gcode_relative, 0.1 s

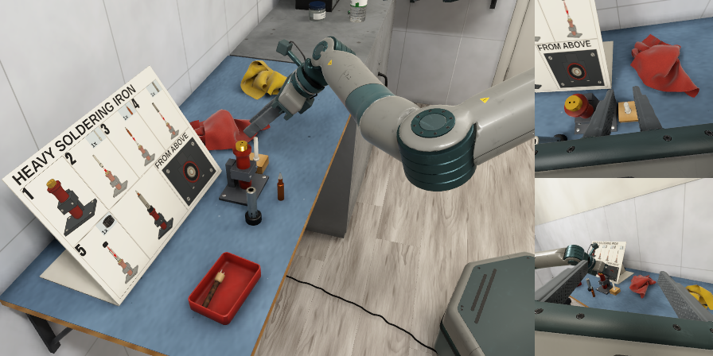R 602 -2 332, 60 80 -7, 75 -59 -29, 128. L 778 399 122, 67 19 -72, 28 -96 0, 33. Camera 225 1134 721, 45 -63 -64, -83 -55 -4

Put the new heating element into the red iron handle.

T2 G91 G1 X0.0 Y0.2 Z-9.8 A0.0 B0.0 C-0.2 S28.9
